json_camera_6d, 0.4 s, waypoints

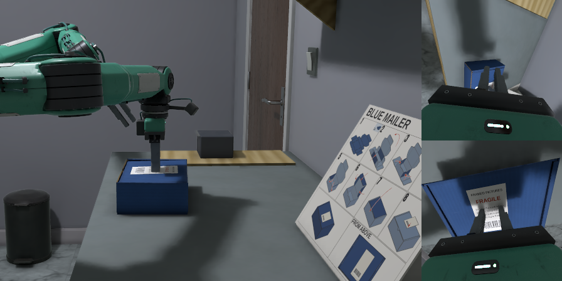R -136 61 1328, -1 98 18, 7 18 -98, 30. L -225 -55 1474, 57 80 19, 82 -57 -6, 12. Base. Camera 1255, 2 -98 -19
{"right": {"position": [-0.136, 0.061, 1.328], "rotation": [0.998, -0.003, 0.068, 0.068, 0.182, -0.981], "gripper": 0.030}, "left": {"position": [-0.225, -0.055, 1.474], "rotation": [-0.063, -0.185, 0.981, 0.818, -0.572, -0.055], "gripper": 0.012}, "base": [0.000, 0.000, 0.000]}

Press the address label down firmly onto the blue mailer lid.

{"right": {"position": [-0.160, 0.043, 1.323], "rotation": [0.997, 0.006, 0.072, 0.070, 0.179, -0.981], "gripper": 0.030}, "left": {"position": [-0.223, -0.053, 1.473], "rotation": [-0.065, -0.187, 0.980, 0.820, -0.570, -0.054], "gripper": 0.012}, "base": [0.000, 0.000, 0.001]}
